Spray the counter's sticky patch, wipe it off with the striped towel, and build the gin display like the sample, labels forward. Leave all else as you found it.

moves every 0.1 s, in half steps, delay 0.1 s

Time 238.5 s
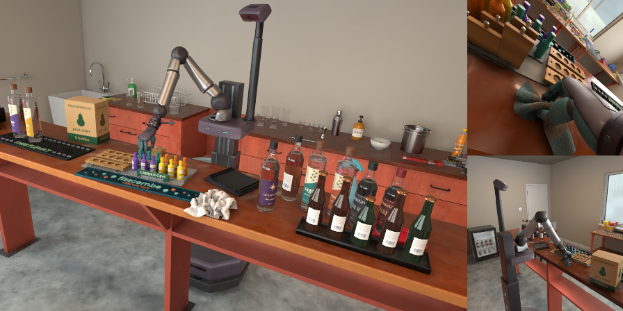C521 R402667663499600500454499411009t518531625i521557626m504554626r487549622l473550609e427542735

hold
hold
hold
R504480501
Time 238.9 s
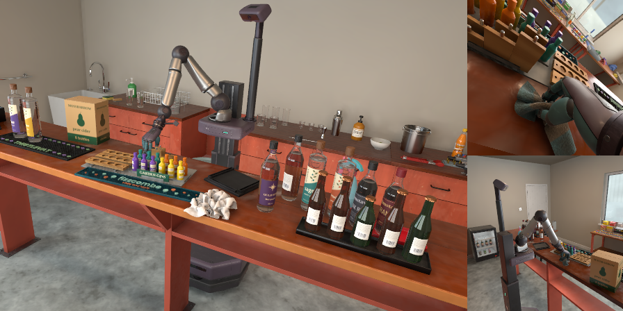C521 R404667663499600500454500411009t518531625i521557626m504554626r487549622l473550609e428542735

R506456499
R508416493
R506382485500498500500i499485494
R507358470500494500500
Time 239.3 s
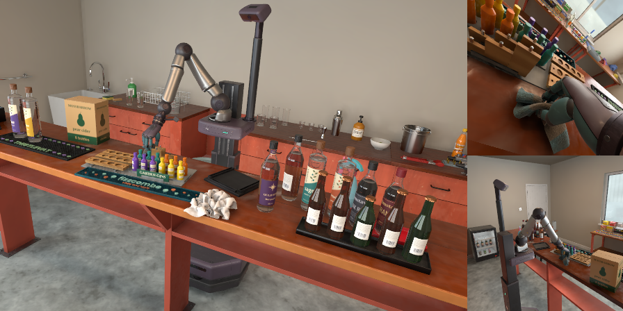C521 R405657662500600500455500411009t518531625i522557626m504554626r487549622l473550609e437534736

R509350454500492500500
R511358428500488500500
R514376403500484500500
R517410376500478500500
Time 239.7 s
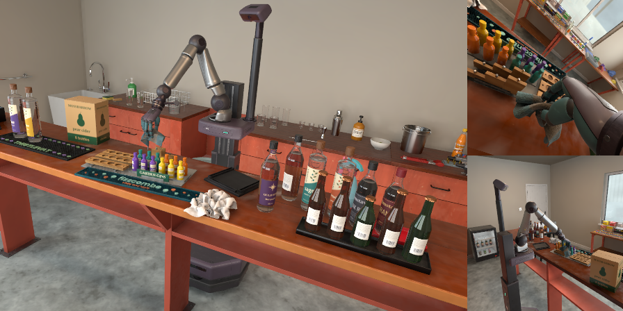C521 R406633652499600500460500408009t519531625i522557626m504554626r487549622l473550609e454524732

R518442357500474500500t499527490
R521470344500474500500
R520488338500472500500
R521498337498472499500t498527490
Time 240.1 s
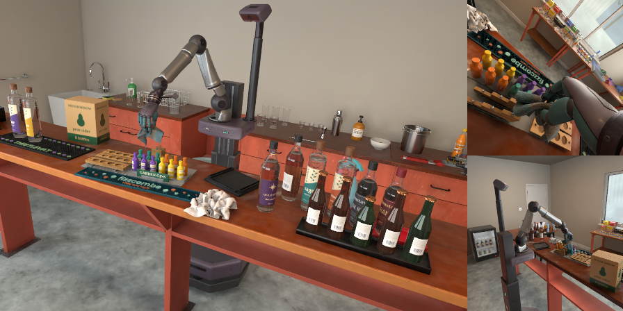C521 R409626627500600500474500404009t520532625i522557626m504554626r487548622l473550609e450527719

R520504338498472499500
R521514339498474499500
R522524342499474502500
R521546349499474502500
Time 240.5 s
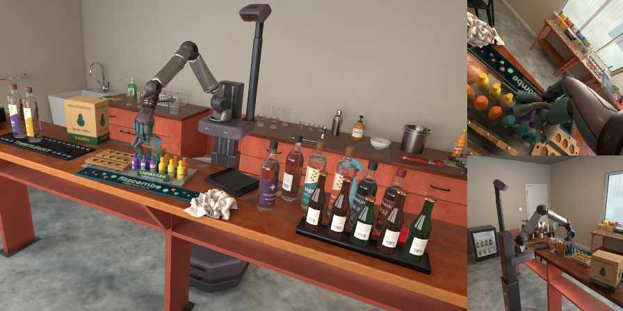C521 R412628600501600500489500401008t521532625i522557626m504554626r487548622l473550609e441537702

R519568360499476502500
R514598379499480502500
R512618399499484502500
R509628430497488500500t497527490
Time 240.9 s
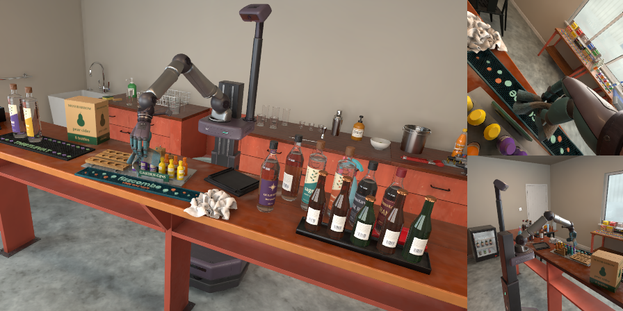C521 R415642578500600501501501400008t521532625i522557626m504553626r487548622l473550609e435554683

R506626458497492500500
R503608482
R502584494r500499500
R500550500
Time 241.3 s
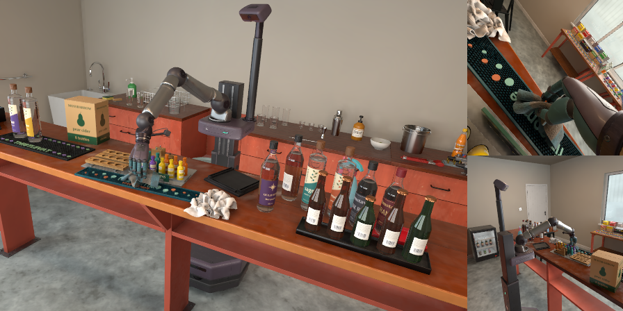C521 R416660573500600500505500400008t521532625i522557626m504553626r487548622l473550609e432567676

R500524503500500500500
hold
hold
hold
Ri498485495r500501500l499500500
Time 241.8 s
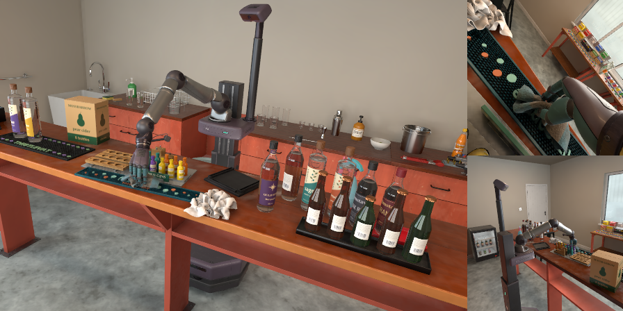C521 R416663573500600500505500400008t522532625i522557626m504553626r487547622l473550609e431569675

R499494502t495514495i498496498m500504499r499510502l496509502
R499478502t494490500i499517501m500517501r498524502l496527503
R499456502t494473500i499528500m500535500r498536501l501533501
R499428502t495468499i500526499m501532499r500530499l501529498
R494412505500502500500t497474499i500522498m501521499r502517498
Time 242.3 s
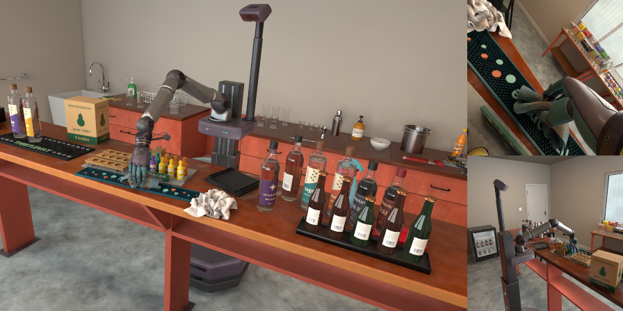C521 R415660572500600500505500400044t516518626i521577627m504577627r485575624l470578612e432566676

R469412512503510500500t499490499i500510499m500508499r502511498l502510497
R439428519507518500500t500499500i500504500l502507498
R405460527511526498500
R387494531514532498500i500499500
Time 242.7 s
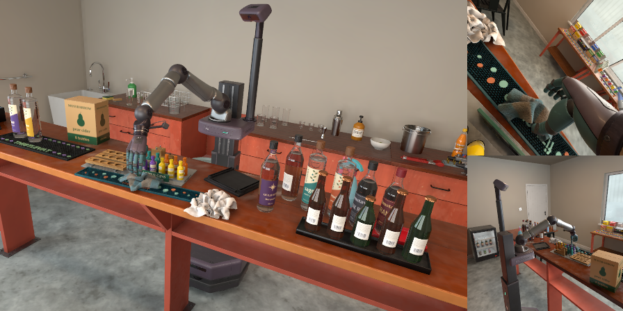C521 R409647574500600502499502400074t515502624i521592626m504591625r487590622l473591609e434561678

R378530534514534498500
R378552534514536498500
R393562531513530499500
R412560525510526500500
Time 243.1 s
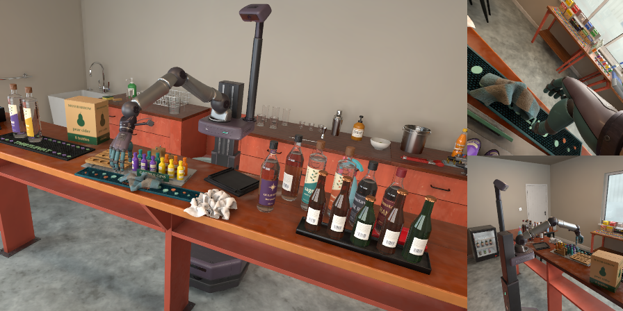C521 R390651580503599510480510403073t515503625i521591626m504591625r487591622l473591609e431569675

R445556517507516500500
R473552510
R491536506
R500520503
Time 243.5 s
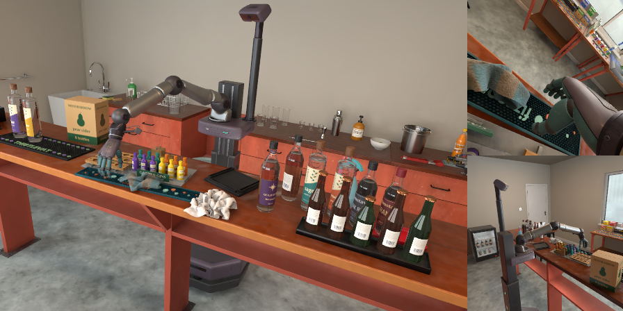C521 R381661582504599514471514405073t515503625i521591626m504591625r487591622l473591609e429577673

hold
hold
hold
R502510504
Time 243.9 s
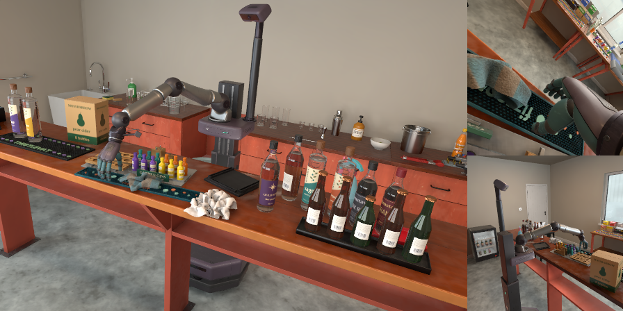C521 R380662582504599514471514405073t515503625i521591626m504591625r487591622l473591609e429577673

R502522507
R505528511
R505524514
R505514516
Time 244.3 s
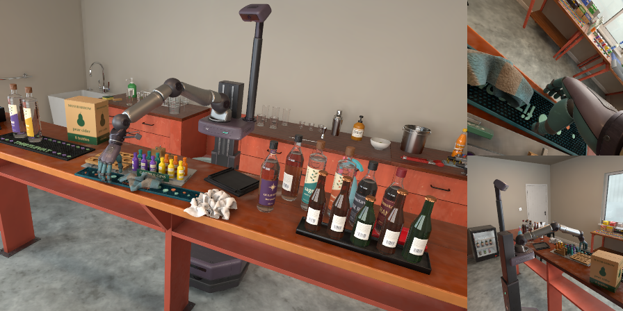C521 R381666583504599514471514405073t515503625i521591626m504591625r487591622l473591609e428578673

R507506518
R507500520500502500500
R509500522
R508500523500504500500m500498500
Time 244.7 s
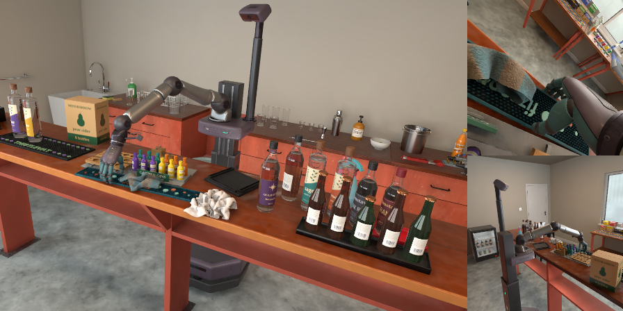C521 R382667585504599513470514406076t515503625i521594625m504594625r487592622l473591609e428575674

R508500526i500496500m500496500
R507500528i500495500r501498500
R507500528500502500500i500494500m501494500
R505500526500504500500i499494500m500493500
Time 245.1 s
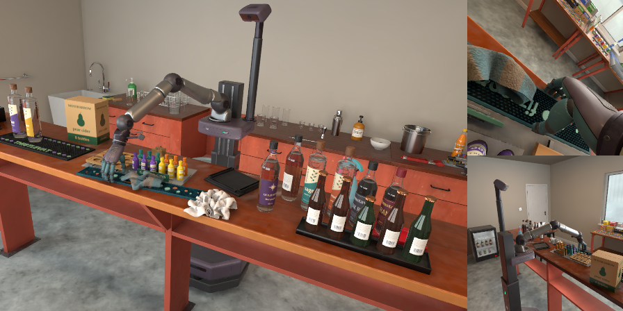C521 R383667588504599513469513406077t515503625i521594625m504595625r488593622l473591609e428572677

R507502528i499493501
R509502529501504498500i499492501m500491500r500497500
R509500529
R509502529i500491501m500490500
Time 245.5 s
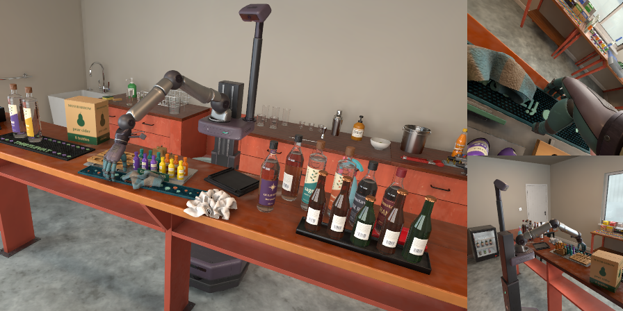C521 R383667591504599512467512406077t515503625i521594625m504595625r488592621l473591608e428568679

R509502529503504500500i500490501m500489500
R509502529
R508500526503504500500i500491500m501491500
R508500526i500493500r500501500
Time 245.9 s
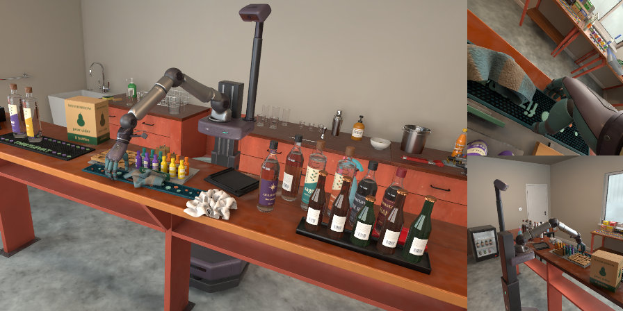C521 R384667595504599512466513407073t515503625i521590626m504591626r488590622l473591608e428566680

R509502529501504498500r500502500
R509502529
R509502529m500492499
R508502523
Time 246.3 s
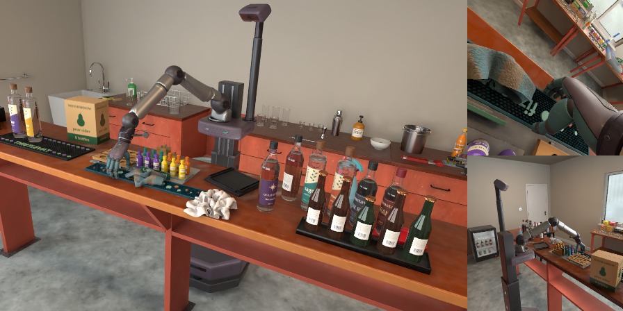C521 R385667598504599512464513407073t515503625i521591625m504591626r488591622l473591608e429563682

hold
hold
hold
hold
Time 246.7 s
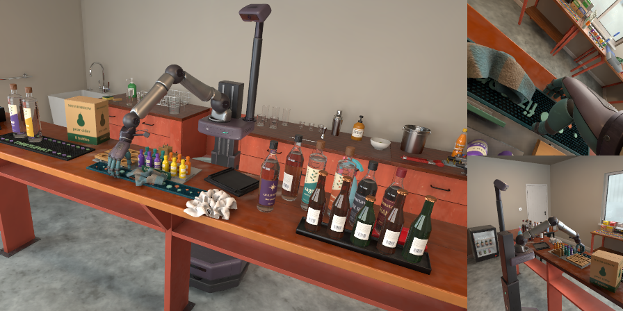C521 R385667599505599512464513408071t515503625i521589625m504588625r488591622l473591608e429562683

Rm500496500
Ri500496501
Rm500497500
Ri500497501m500498500
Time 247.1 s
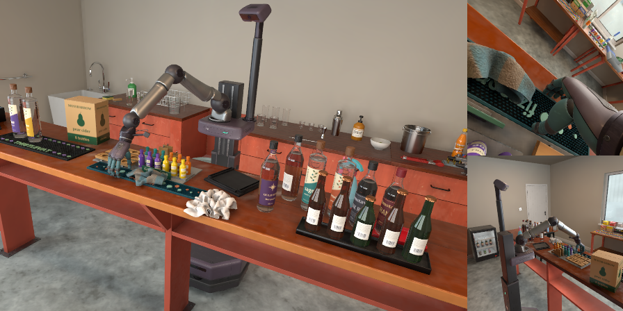C521 R385667599505599512464513408070t515503625i521588626m504588625r488591622l473591608e429562683

Ri500498500
R502494501t500507500i500501500r500492500l500491501
R499474494t500511500i500503499m500499500r500488500l500488501
R501452488t500511500r500488500
R516436485500496500500t500500499r500499500l499502499
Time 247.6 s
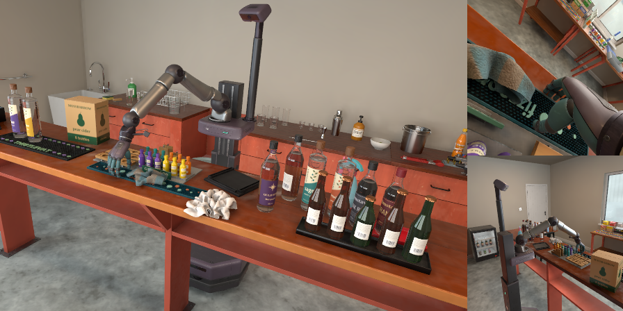C521 R385664599505599513464514408062t515512625i521591625m504587625r488581622l473580610e429562683

R542426486500490500500t500504499i500495500m500496499r500501500l499504500
R580418489499482502500t500503500i500492500m500493500r500497500l500499500
R610408492497474500500i500487500m500495500
R636410493496468502500t500503500i500490500m500495500r500496500l500496500
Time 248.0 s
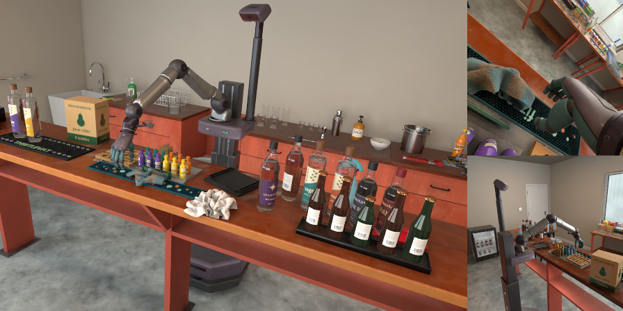C521 R395651596503599512472513405053t515515624i521583625m504582625r488578622l473581609e435552685

R650418496497464500500t500502500i500495500m500495500e544430538
R658432494496464499500t500503500m500499500
R664444494496462499500t500512498i500495499m500497499
R666456493496460499500t500501500i500499500m500499500
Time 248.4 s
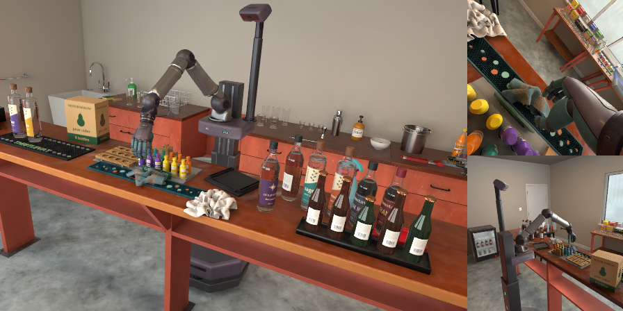C521 R420639595501599510492510401044t515519624i521577625m504579625r488577622l473579609e442541691

R671468494496460499500t500498500
R674482494496460499500
R672494495496460499500
R674506494497460498500
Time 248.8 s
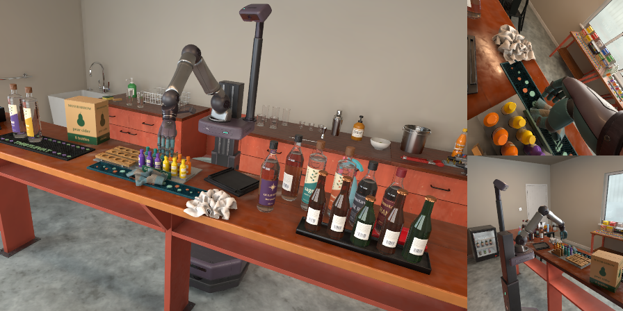C521 R448635593498600508514508401044t515518624i521577625m504577625r488577622l473579609e449536692

R672514495497460498500
R671522494497460498500
R670528496494460498500
R668532494494460498500
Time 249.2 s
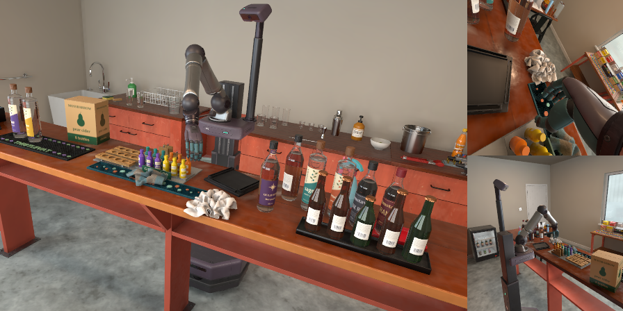C521 R476639592497600505537506407044t515518624i521577625m504577625r488577622l473579609e454537687

R668534494495460496500
R668536494497460498500
R668538494497460498500
R668538494495460496500
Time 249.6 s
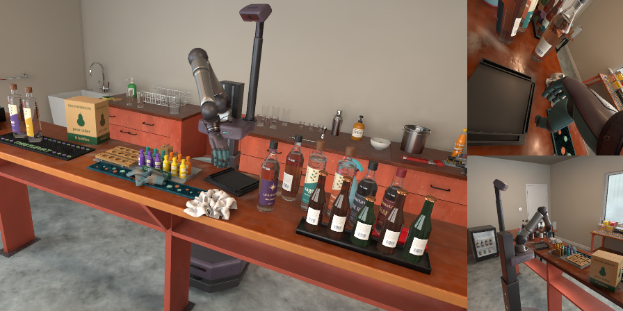C521 R504645590498600503557503418044t515518624i521577625m504577625r488577622l473579609e460541677

R661536497495462496500
R644532497496466495500
R618528498498472496500
R577530500
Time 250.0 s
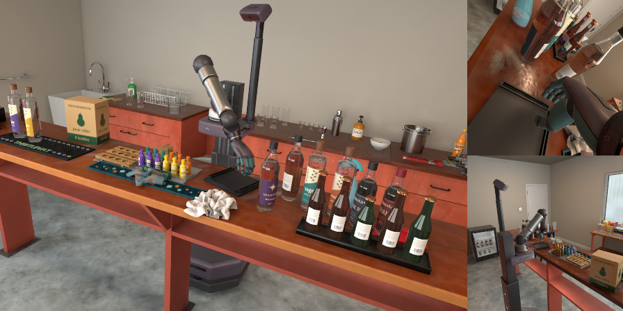C521 R529651589499600501572501431044t515518624i521577625m504577625r488577622l473579609e467548667

R543528502498490499500
R516520502
hold
R500502503
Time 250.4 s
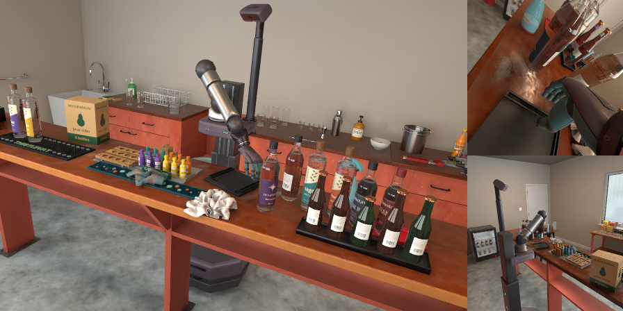C521 R534655589500600500575500434044t515518624i521577625m504577625r488577622l473579609e469552663

hold
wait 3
R495498504
hold
hold
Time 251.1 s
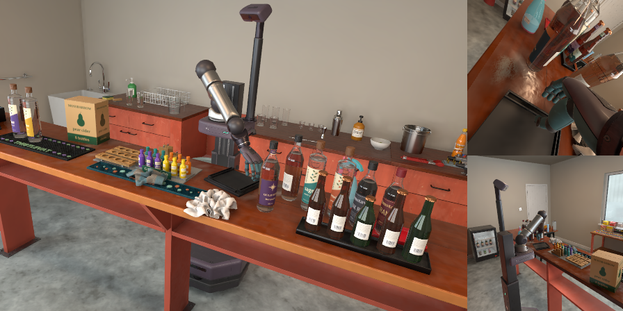C521 R534655589500600500575500434044t515518624i521577625m504577625r488577622l473579609e469552663

hold
hold
R498520503
R498542503
R498562503
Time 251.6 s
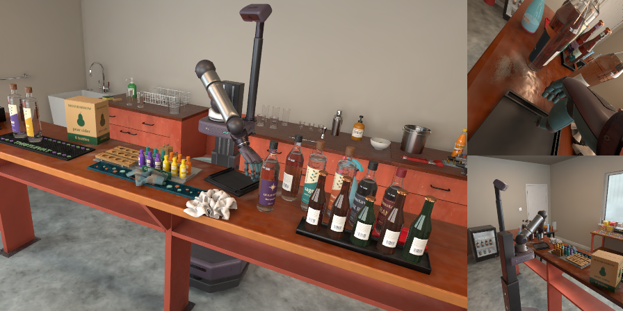C521 R534656589500600500575500434044t515518624i521577625m504577625r488577622l473579609e469553662

R499562502
R499544502
hold
hold
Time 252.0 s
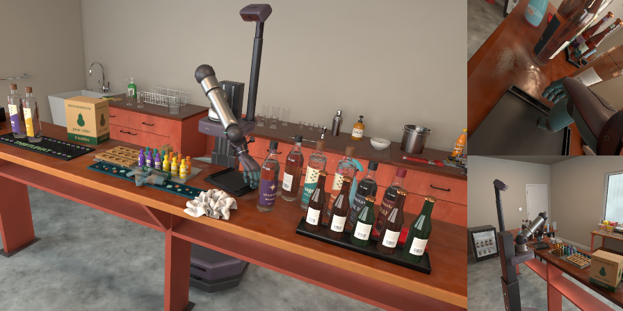C521 R534666589500600500575500434044t515518624i521577625m504577625r488577622l473579609e469558659

hold
Rt500504500i500495500m500495500r500495500l500496500
hold
Ri500495500m500495500r500495500l500496500
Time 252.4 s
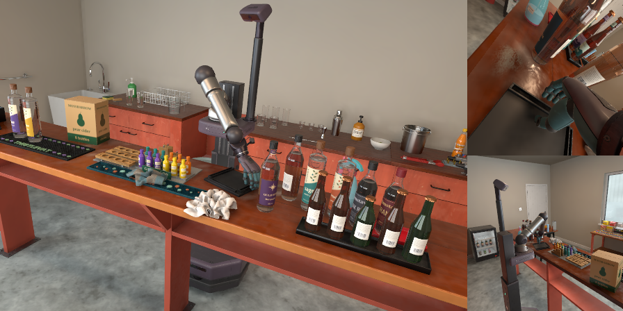C521 R534666589500600500575500434039t515519624i521573625m504574625r488574622l473576609e469558659

Rt500504500i500495500m500495500r500495500l500496500
Rt500504500i500495500m500495500r500495500l500496500
Rt500504500i500495500m500495500r500495500l500496500
Rt500504500i500495500m500495500r500495500l500495500
